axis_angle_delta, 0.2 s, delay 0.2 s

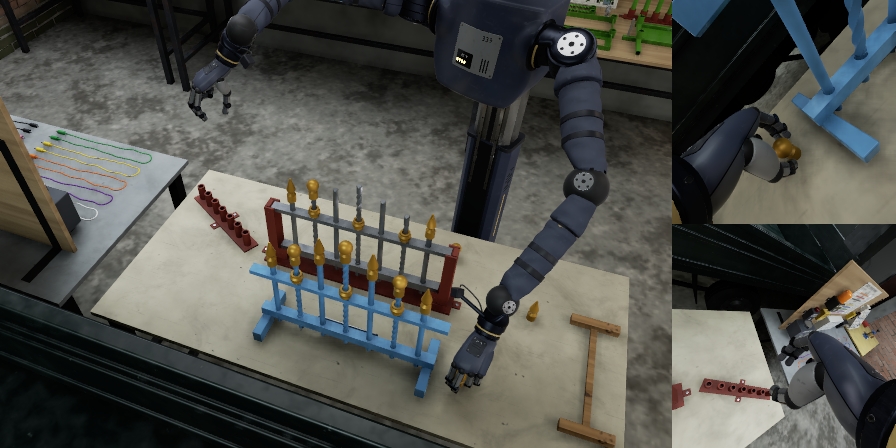R 661 -421 424, 0 0 -100, 90 -43 0, 40, tips 15 19 124, 24 74 125, 6 74 125, -10 41 66, -22 40 59. L 649 388 31, 6 1 -100, -99 -8 -6, 34, tips 15 -23 125, 24 -72 125, 6 -71 125, -10 -40 66, -21 -39 59. Base. Camera 1344 648 1252, -51 -48 -71, -68 74 -1

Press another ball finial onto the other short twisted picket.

right position: 0.0 0.0 0.0; gripper: 4.0; thumb: 0.0 0.0 0.0; index: 0.0 0.0 0.0; middle: 0.0 0.0 0.0; ring: 0.0 0.0 0.0; little: 0.0 0.0 0.0
left position: 0.0 0.0 0.0; gripper: 2.1; thumb: 0.0 -0.8 0.0; index: 0.0 0.8 0.0; middle: 0.0 0.8 0.0; ring: 0.0 0.0 0.0; little: 0.0 0.0 0.0
base: 0.0 0.0 0.0
